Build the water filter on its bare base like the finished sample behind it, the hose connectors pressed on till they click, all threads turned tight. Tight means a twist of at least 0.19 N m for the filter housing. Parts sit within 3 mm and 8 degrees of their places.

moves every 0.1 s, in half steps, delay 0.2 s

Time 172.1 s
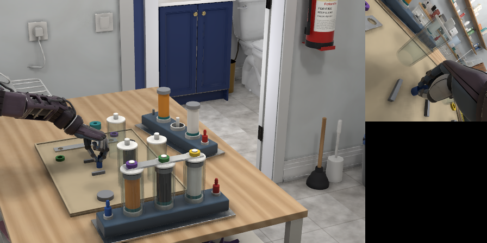C522 R443693666518597486597486520001t512530604i521544606m505543606r492536548l482535543e380627613

R498492501t500496500i500504500m500504500
R498476501t500492500i501511500m500512500r500499501l500500501
R498458501t501490499i500515499m500515499r500498503l500499503
R497448502t501496500i499511499m500510500r500499502
R497452502i498504500r500498503l501498503
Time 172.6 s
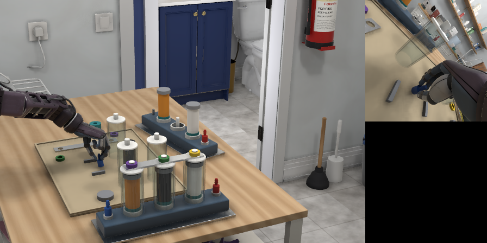C522 R443690666517598487597485520014t512524605i521551606m505550606r492536548l482535544e380627612

R498468501i499499500r500499505l501498503
hold
hold
Rl500500501
hold
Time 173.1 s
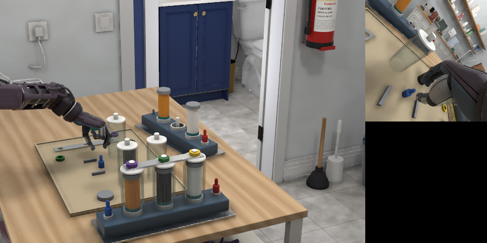C522 R443683666517598487597485520023t513522605i520557605m505557606r492533555l483532549e379623611

Rt500499500i500501501m501499499
Rt500493501i499509502m500492494
R497498502t500481502i497521502m499484481
Rt500473500i495527499m499483469l500501501
Rt500475497i495523496m501489467
Ri495513496m501495476
Ri497505498m500498490
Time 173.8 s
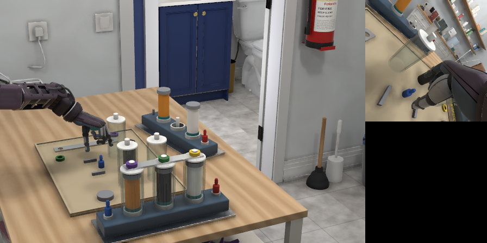C522 R443683666517598487597486520046t513501606i517581607m505539581r492533555l482532550e379623611

Rm500499495
hold
hold
R482496506501488502500t500505501i500494501
R462496513504472505500t501511498i500488495
R441506521506454511500t500515492i500488492
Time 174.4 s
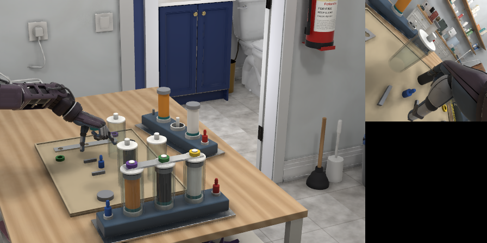C522 R443683666517598487597486520060t513490603i513588604m505536563r492533555l482533550e379623611

R426516528505442514500t500513489i500491489e475496463
R418524531506436515500t500507496i500499499
R412526533505434516500t500505499i500495500m500500498r500501499l500500498
R415528533503436518500t500501499i500499499m501500500r500500501l501500500
R419528532502438516500t500503497i501496497m500500499r500500499l500500499
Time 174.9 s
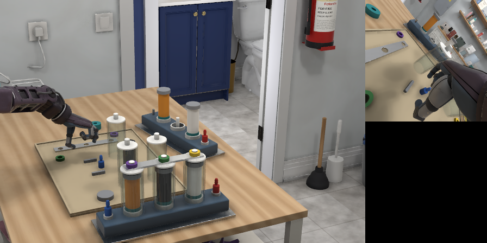C522 R430685671512599496584492554035t513507595i513573597m505536563r492533555l482533550e374623603

R435528526501448514500t500505498i501496498m500500497r500500498l500500498e500508500
R451526521500462510500t500504499i500496499m500500497l500500498e502514499
R472518513500478507500t499497498i499502496m500500501r500500501l500500501
R488506507t499497500i499503499
Rt500495500i500505499
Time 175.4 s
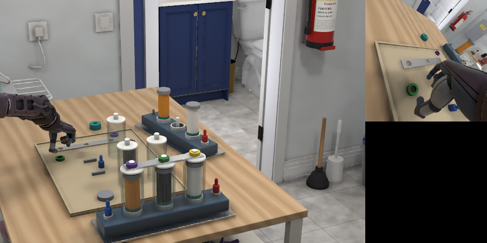C522 R412692677501600500552499586027t513512594i514567596m505537560r492534553l482533548e373624602

Rt500498499i500502499
hold
R498504501t500503497i500496497
R498514501t500505498i500495498
R498522501
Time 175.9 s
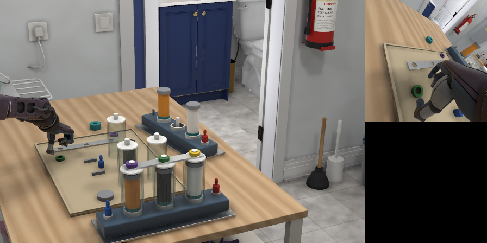C522 R411693678499600501548500588033t513508592i513571593m505536562r492534555l482533550e373625602

R500524500t501504500i501496500
R500524500t500503500i500498500
R500522500t500501500
R498520501t500502499i500498499
R498516501t500499500i500499500
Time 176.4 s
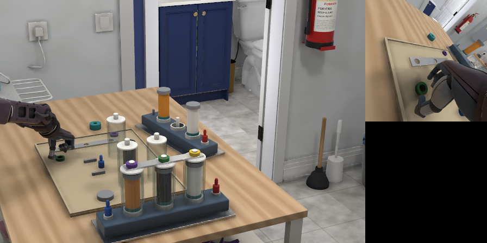C522 R411698678499600501548500587024t513514591i513565592m505536562r492534555l482533550e374627603

R498510501t501500500
Rt500499500i500501500
R497502502
R497500502
hold
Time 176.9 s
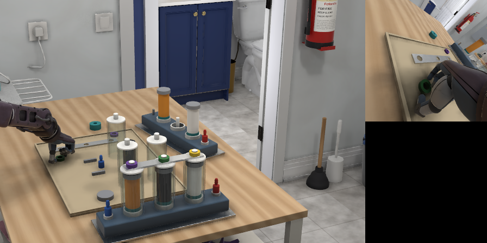C522 R411701678499600501549500587024t513514591i513564591m505536562r492534555l482533550e374628603

Rt501504500i501495500
hold
Rt501504500
Ri500495500
Rt500502500
Rt500502500i500496500
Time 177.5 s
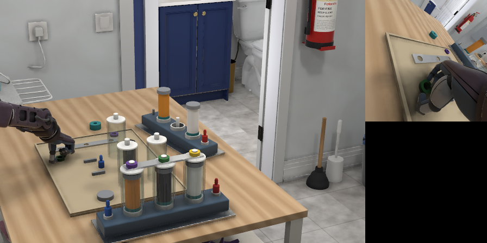C522 R411701678499600501548500587018t514517590i514560591m505536562r492534555l482533550e374629603

Rt500503500i500495500
R498500501t500500499i500499500
R498502501t500503499i501497499m500500499r500500499l500500499
Rt500506498i501495497m500500497r500500497l501500498
R498502501
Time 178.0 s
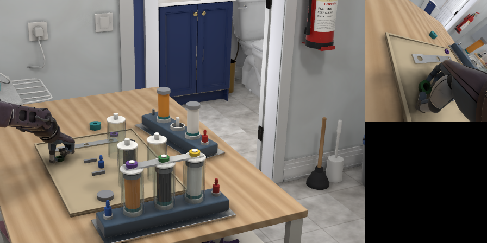C522 R411701678499600501548500587015t514519591i514556592m505536562r492534555l482533550e374629603

R498502501t501507499i501493498m500500497l501500498
Rm500500497r500500498l500500498
Rr500500498
Rt500506498m500500497r500500498l500500498
hold
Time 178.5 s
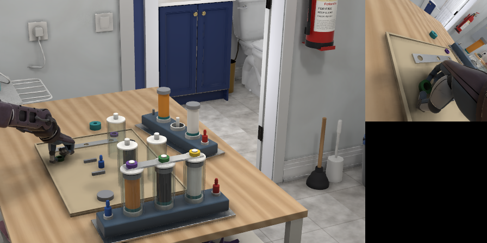C522 R411702678499600501548499587013t514521591i515556591m505537558r492534552l483533547e374629603

Rm500500498r500500498l500501498
Rm500500498
hold
Rm500501498r499501499l500501499
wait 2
R508484491499510498500
R521466477500522500500r500501499l500501499
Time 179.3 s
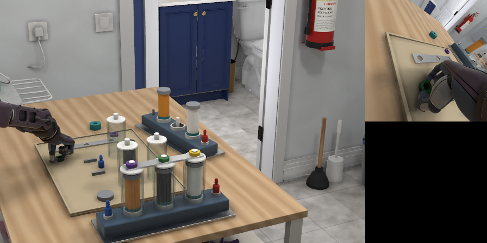C522 R411701678499600501548499587013t514521591i515556591m505537553r491534548l482535544e374629603

R538452457500538500500
R545452444498548501500
R547464445498548501500
R536478458500538500500
R521492477499522498500
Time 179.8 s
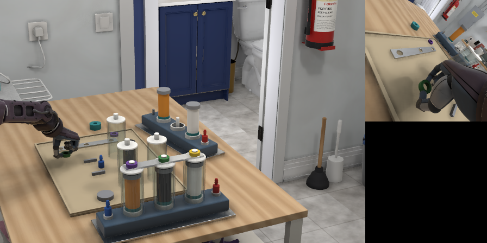C522 R419693669499600501569500572013t514521591i515556592m505538553r491535547l482536543e371627599

R507496492
hold
hold
B500500504
B500500515
B500500530
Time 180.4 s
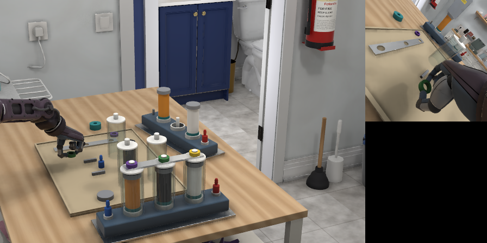C522 R423691665500600500579500562013t514521591i515556592m505538553r491535547l482536543e369627597

B500500545
B500500558
B500499567
B500499572
Ri501492496r500501499 B500500574
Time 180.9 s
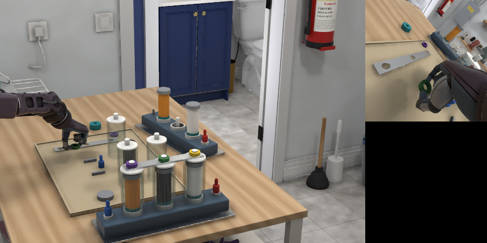C522 R424691682500600500570500571013t514521591i515556592m505538553r491535547l482536543e379627608

B500500568
B500500562
B500500550
B500500538
B500500522
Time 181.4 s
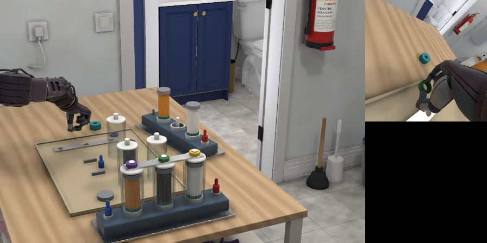C522 R419692718500600500550500587013t514521591i514556592m505538553r492536547l482536543e394627635

hold
hold
hold
hold
hold
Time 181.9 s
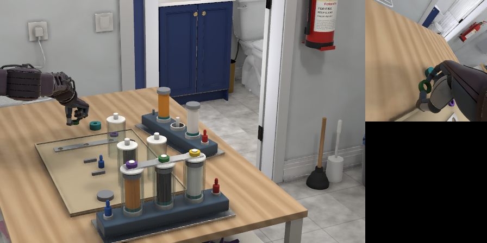C522 R416691728500600500543500590013t514521591i514556592m505538553r492536547l482536543e397627644

R515492494500512500500
R534484485500526500500
R558484474500542500500
R573492468499554498500
R585498464499562498500
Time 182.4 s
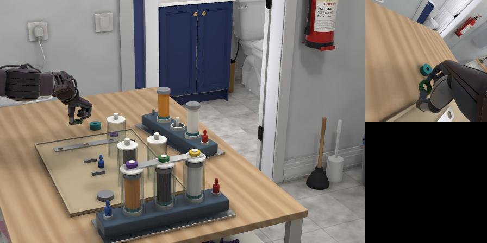C522 R420690726499600500553500585013t514521591i514556592m505538553r492536547l482536543e397626643

R590498463499566498500
R591498462499566498500
R590498460499566498500e506496525
R590498460500566497500e508498531
R591500462500566497500e509496543
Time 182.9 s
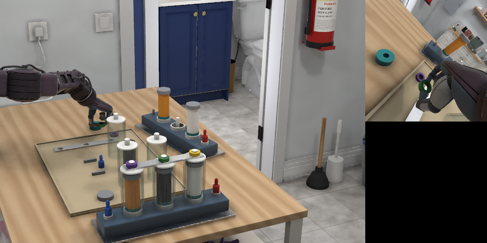C522 R441689717499600500588501547013t514521591i514556592m505538553r492536547l482536543e397627644

R585514464499562498500e510506550
R576528468499554498500
R551542477499538498500
R524546489499520498500
R506532495
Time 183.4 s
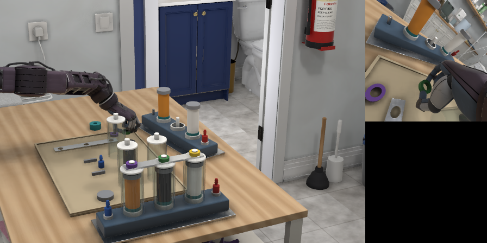C522 R462693708500600500600500499013t514521591i514556592m505538553r492536546l482536543e399628654

hold
R497500500
R496498501500500500500
hold
R498502501
R498506501
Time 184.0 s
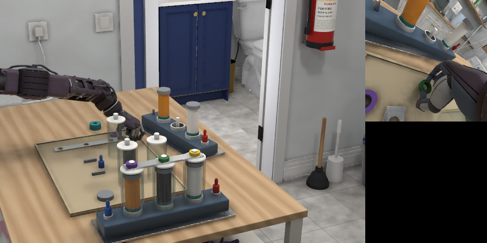C522 R464698707500600500600500493013t514521591i514556592m505538553r492536546l482536543e400631658

R497508500
R496508501
R496510501
R497510500
R497508500
